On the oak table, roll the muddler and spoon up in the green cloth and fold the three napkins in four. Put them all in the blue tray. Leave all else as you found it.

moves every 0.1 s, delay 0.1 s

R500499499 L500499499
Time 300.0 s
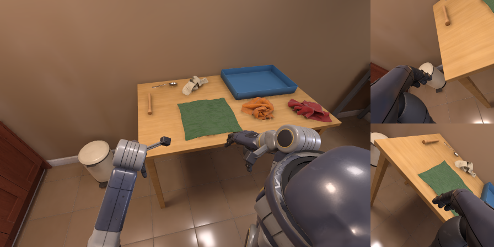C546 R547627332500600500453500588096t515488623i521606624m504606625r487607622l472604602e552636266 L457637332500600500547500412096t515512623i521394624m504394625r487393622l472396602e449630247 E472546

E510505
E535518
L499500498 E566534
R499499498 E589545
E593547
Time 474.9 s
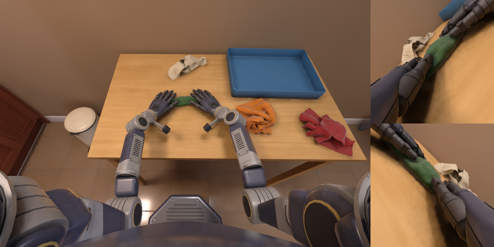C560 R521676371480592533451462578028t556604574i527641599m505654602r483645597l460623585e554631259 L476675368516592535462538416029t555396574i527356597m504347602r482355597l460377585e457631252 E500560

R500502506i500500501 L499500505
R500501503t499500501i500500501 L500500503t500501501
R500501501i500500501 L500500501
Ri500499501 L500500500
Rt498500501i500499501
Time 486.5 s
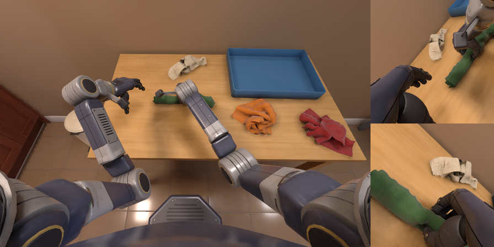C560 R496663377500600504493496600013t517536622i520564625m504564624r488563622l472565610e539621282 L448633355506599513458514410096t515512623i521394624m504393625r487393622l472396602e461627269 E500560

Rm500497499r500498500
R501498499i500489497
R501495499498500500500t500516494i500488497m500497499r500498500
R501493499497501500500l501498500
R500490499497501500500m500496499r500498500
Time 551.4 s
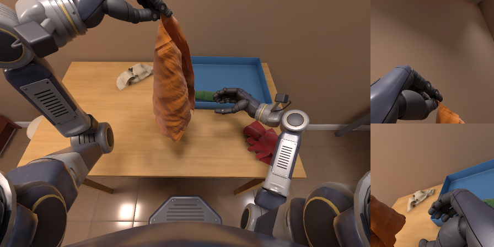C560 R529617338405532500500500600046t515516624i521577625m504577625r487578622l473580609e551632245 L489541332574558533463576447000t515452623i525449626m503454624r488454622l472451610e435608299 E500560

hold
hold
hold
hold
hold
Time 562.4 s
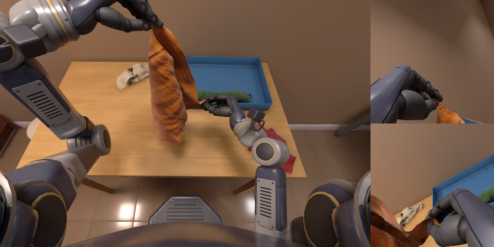C560 R517608330413534535537500593000t516547621i521557625m504555624r487551622l472553609e545627217 L484546331572563528461571442000t515452623i525449626m503454624r488454622l472451610e432610297 E500560

R512488500499490496500l500499500 L493507498496500502500
R511488500499490496500 L493507498496500502500
R510488500499490495500 L493507498496500501500
R509486499499490494500 L492507497495500502500
R509484499500490494500 L491507497495499502500
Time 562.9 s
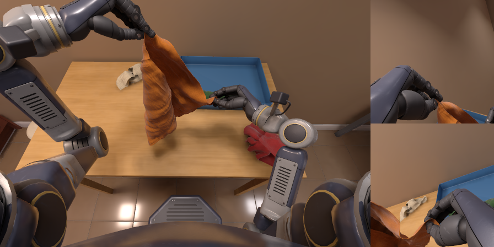C560 R523602330411542518519499598000t516547621i522556626m504554624r487550622l472552609e550632236 L479551331570567524460565436000t515452623i525449626m503454624r488454622l472451610e430611295 E500560

R509481499502490493500 L491508498495499502500
R508478498504489491500 L491509497494499502500
R508475498506488490500 L489509497493499502500
R507474498507488490500 L488509497493499502500
R507473498508488490500 L489510497493499502500e490500495
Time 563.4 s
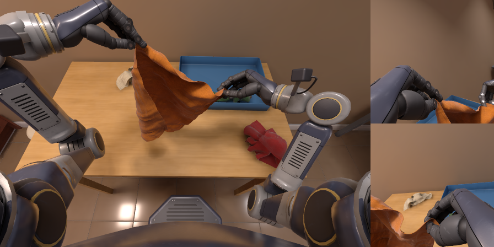C560 R528591329416555502498493600000t516548621i522556626m504554624r487550622l472552609e559630260 L474556330568572517459556428000t515452623i525449626m503454624r488454622l472451610e427611294 E500560

R507472498509489490500 L489510496492499501500e484500491
R506472497510490490500 L488510496492499501500e482500490
R505473496511490491500e523480529 L488509497493499502500e482499491
R505475497510491493500e526480521 L490508497494499502500e485499492
R505477497510492494500e525481515 L491507496494498501500e488499492
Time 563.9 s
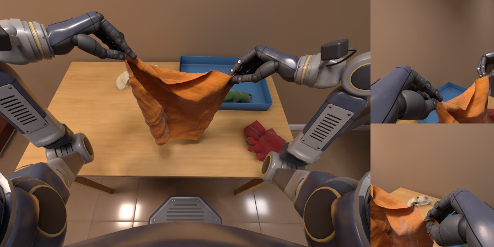C560 R532576327429570497475478594000t516548621i522555626m504554624r487550622l472552609e572620281 L467562328565575508459544420000t515452623i525449626m503454624r488454622l472451610e419611289 E500560

R505480497509493495500t503518491e523483511 L493506497494498501500e490500493
R504484497508495496500e521486507 L494506498495499501500e491499494
R502488498506497498500e516489503 L495504498497500500500e492500495
R501492499504498499500e511493501 L496502498498500500500e493499495
R501495498e506496500 Le496499497
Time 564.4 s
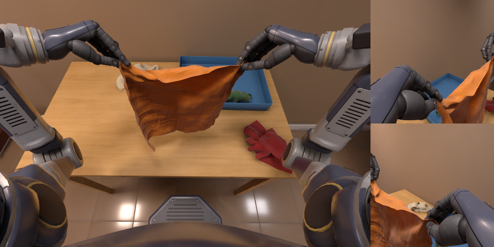C560 R534567327436577501462467586000t515548621i522555626m504554624r487550622l472552609e584612286 L463566327564577502460535415000t515452623i525449626m503455624r488454622l472451610e413611285 E500560

hold
R500500499500499500500
R500500499
R500499499500500500500
hold
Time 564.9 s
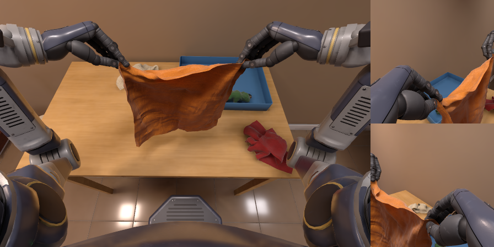C560 R535566327436577501460466585000t515548621i522555626m504554624r487550622l472552609e585611286 L463566327564577501460534415000t515452623i525449626m503455624r488454622l472451610e412610285 E500560

hold
R500500498
hold
hold
B500500501
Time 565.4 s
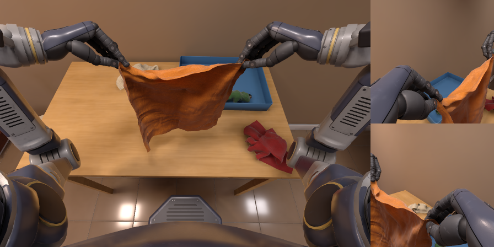C560 R535566327436577501460466585000t515548621i522555626m504554624r487550622l472552609e585611286 L463566327564577501460534415000t515452623i525449626m503455624r488454622l472451610e412610285 E500560

B499499507
B498497517
B497494528
B496492538
B495491547
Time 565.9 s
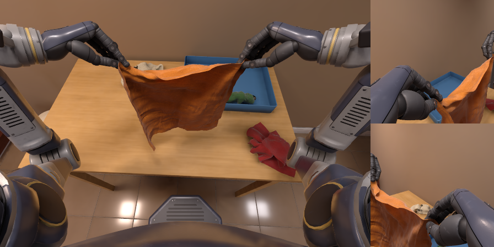C560 R535566327436577501460466585000t515548621i522555625m504554624r487550622l472552609e586611286 L463566327564577501460534415000t515452623i525449626m503455624r488454622l472451610e413610284 E500560

B495490554
B494489561
Lm502506497 B493488567
B493487571
B493486574
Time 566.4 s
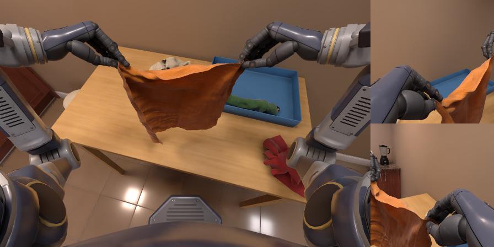C560 R535566327436577501460466585000t515548621i522555625m504554625r487550622l472552609e585611286 L463566327564577501460534415000t515452623i525449626m503455624r488454622l472451610e412610284 E500560

B493485577
B492485578
B492485577
B493486574
B494487571
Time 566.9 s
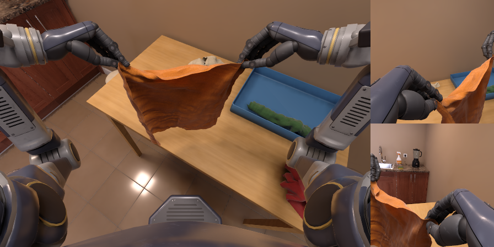C560 R535566327436577501460466585000t515548621i522555625m504555625r487550622l472552609e585611286 L463566327564577501460534415000t516452623i525448626m504455624r488454622l472451610e412610285 E500560

B494488567
Rl500499500 B494488561
B494490553
B495492545
B496493536
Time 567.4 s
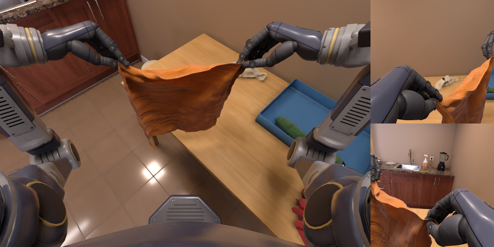C560 R535566327436577501460466585000t515548621i522555625m504555625r487550622l472551609e585611286 L463566327564577501460534415000t516452623i525448626m504455624r488454622l472451610e412610285 E500560

B497495527
B498497517
B500499508
hold
L500500499
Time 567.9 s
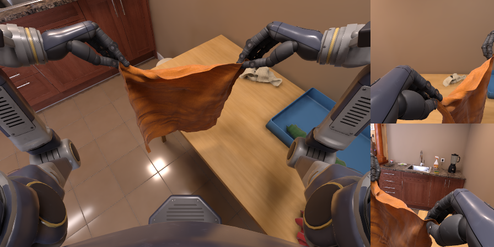C560 R535566327436577501460466585000t515548621i522555625m504555625r487550622l473551609e585611286 L463566327564577501460535415000t516452623i525448626m504455624r488454622l472451610e412610285 E500560

hold
hold
hold
R504500501 L505500497
R508501505501499500500e507499496 L510501495501500500500
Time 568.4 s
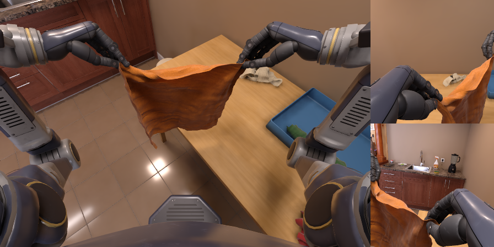C560 R535566327436577501460466585000t515548621i522555625m504555625r487550622l473551609e585611286 L463566327564577501460534415000t516452623i525448626m504455624r488454622l472451610e412611285 E500560

R512502508501498500500e512497493 L516502493
R515502510501498500500e509497495 L520502492501500501500
R517502512502497499500 L523502491502500501500
R518503513502497499500 L525502490
R520503514502497500500 L527503489502500500500
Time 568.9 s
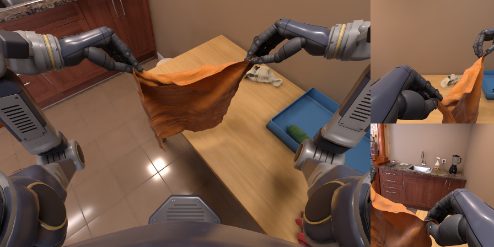C560 R541567332437577500457464583000t515548621i522555625m504555625r487550622l473551609e589610284 L472567324563577503460536416000t516452623i525448626m504455624r488454622l472451610e415612285 E500560

R522503516502497500500 L528503488
R523503516502497499500 L530503487502500501500
R523503516503497499500 L531503487502500501500
R522503516503497500500 L530503487502500500500
R522504516502497500500 L529504488502500500500
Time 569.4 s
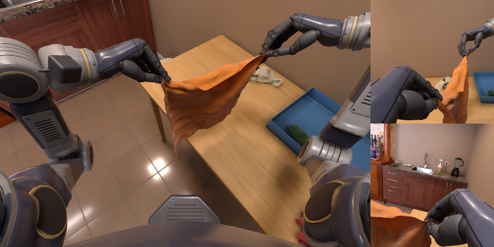C560 R554569341437578500452462579000t515548621i522555625m504555625r487550622l473551609e592607285 L488569318562578505459538417000t516452623i525448626m504455624r488454622l472451610e422614287 E500560

R521503516502497499500 L529503488502500501500
R520503515502497499500i498485494 L527503488502500501500
R518503513502497499500 L524502489502500500500
R516502511502498500500 L522502490502500500500
R513501509502498500500m501492497r500499500 L518502492
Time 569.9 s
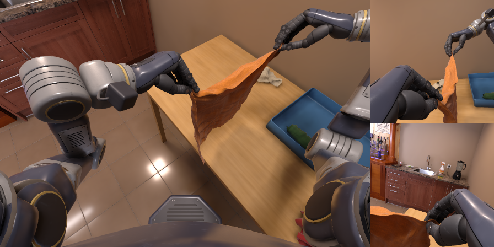C560 R566571350438578498447459574000t515548621i522555626m504555625r487550622l473551609e595602288 L504571312562578508459541419000t516452623i525448626m504455624r488454622l472451610e429613292 E500560

R510501508 L514502493501500500500
R507500505501499499500 L510501494
R504500502 L506500496
R501499500i497485493
R499499499
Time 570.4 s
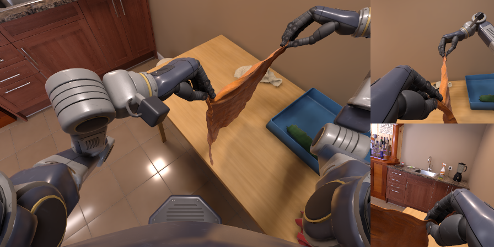C560 R571572355438578498445458572000t515547621i522555626m505554625r487549622l473551609e596598289 L512572309561578509458542419000t516452623i525448626m504455624r488454622l472451610e434612294 E500560

hold
hold
Rt504519491
hold
R497499499 L498500499
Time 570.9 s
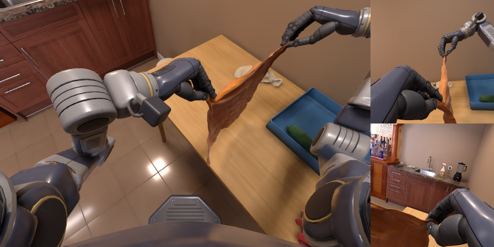C560 R572572355438579499445458572000t514548621i520555625m504554625r487549622l473551609e596598290 L512572309561578509458542419000t516452623i525448626m504455624r488454622l472451610e434612294 E500560

hold
Rm500492496
L498499498
hold
hold
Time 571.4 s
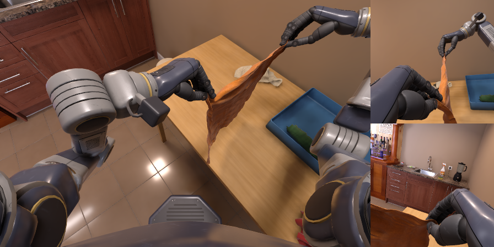C560 R571572355438579499445458572000t514548621i520556626m504554625r487549622l473551609e596598290 L511572309561578509458542419000t516452623i525448626m504455624r488454622l472451610e434613294 E500560

hold
hold
hold
hold
hold
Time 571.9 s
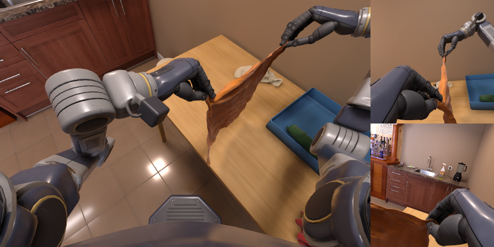C560 R571572355438579499445458572000t514548621i519556626m503554625r487549622l473551609e596598290 L511572309561578509458542419000t516452623i525448626m504455624r488454622l472451610e434613294 E500560

hold
hold
hold
hold
hold
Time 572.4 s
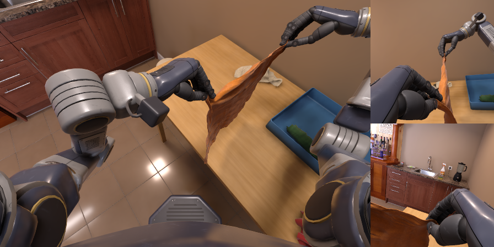C560 R571572355438579499445458572000t514548621i519556626m503554625r487549622l473551609e596598290 L511572309561578509458542419000t516452623i525448626m504455624r488454622l472451610e434613294 E500560

hold
R496503503 L495504503501499500500
R492509508501501500500 L492509508501498501500e491510485
R487514513502503500500 L488514513500497501500e490514478
R485518516502503500500 L485518516500496501500e492519470
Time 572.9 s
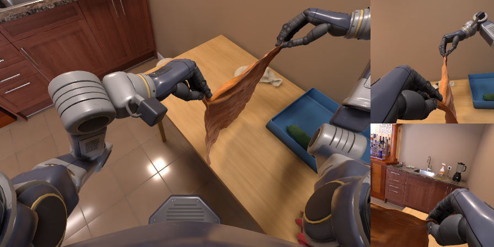C560 R569575358438578500446457572000t514548621i519556626m503554625r487549622l473551609e595599290 L509575312560579511460542419000t516452623i525448626m504455624r488454622l472451610e432615291 E500560

R484521518502503500500 L483521518501496501500e495521465
R483523520502504499500 L483523520501496501500
R483523520503505499500 L483524520501495501500
R482524519503505500500 L483525520501495502500
R482526520502504500500 L482527520501495502500
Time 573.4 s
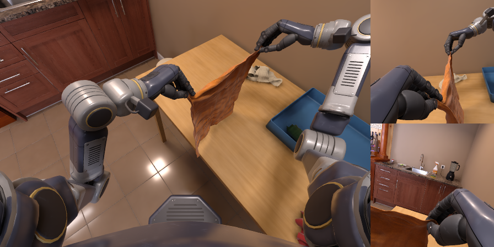C560 R560588369439579508451454574000t514548621i519556626m503554625r487549622l473551609e589605289 L500588324558580517466542416000t516452623i525448626m504455624r488454622l472451610e430625271 E500560

R481529522503505499500 L481529521501494502500
R480531523503505499500e488510497 L481531523501494502500
R479532522503505499500 L480532524501494502500
R480531523503506499500 L480532523501494502500
R480530523503506499500 L481531523501494502500
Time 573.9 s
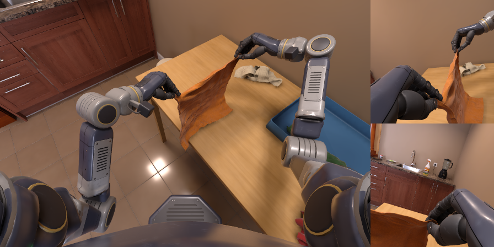C560 R550605383441579517457452576000t514548621i519556626m503554625r487549622l473551609e581611288 L490605337552582524473542414000t516452623i525448626m504456624r488454622l472451610e437631253 E500560

R480529522503506499500 L481529523500494502500
R480528522503506498500 L481527523500494502500
R479527524503506498500 L480527524501494502500
R478527525503506499500 L479528525501494503500
R478527525503506499500 L478528526501495503500
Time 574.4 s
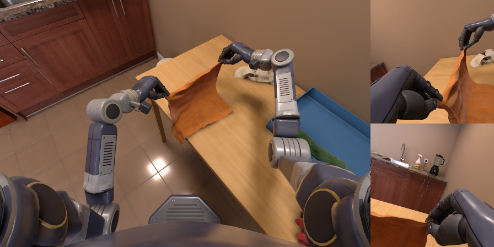C560 R539622397445579527464449578000t514548621i519556626m503554625r487549622l473551609e573614290 L479622351546583530481542411000t516452623i525448626m504456624r488454622l472451610e440632248 E500560

R478526525503506499500 L479527526501495502500
R480523523503506499500 L481524523501494502500
R483520519503505499500 L484520519501495502500
R488513513502503499500 L488514513500497501500
R493508508501502499500 L492508508500498501500
